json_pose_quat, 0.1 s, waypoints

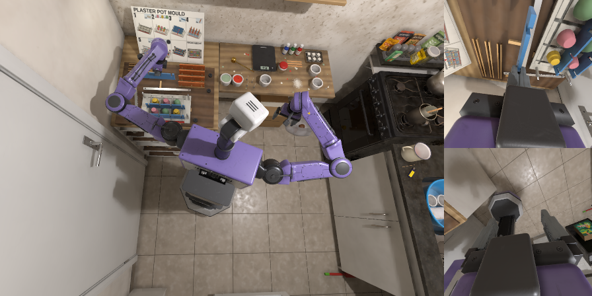R 380 -247 229, 0 0 -100, 0 -100 0, 94. L 417 518 159, -7 24 -97, -94 -34 -2, 5. Base. Camera -179 2 1193, 29 1 -96, 34 -93 10
{"right": {"position": [0.380, -0.247, 0.229], "rotation": [0.001, 1.000, -0.002, 0.001], "gripper": 0.094}, "left": {"position": [0.417, 0.518, 0.159], "rotation": [0.080, -0.812, 0.569, 0.100], "gripper": 0.005}, "base": [0.000, 0.000, 0.000]}

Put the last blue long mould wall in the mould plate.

{"right": {"position": [0.380, -0.247, 0.230], "rotation": [0.000, 1.000, -0.002, 0.002]}, "left": {"position": [0.368, 0.452, 0.148], "rotation": [0.070, -0.812, 0.570, 0.100], "gripper": 0.000}}
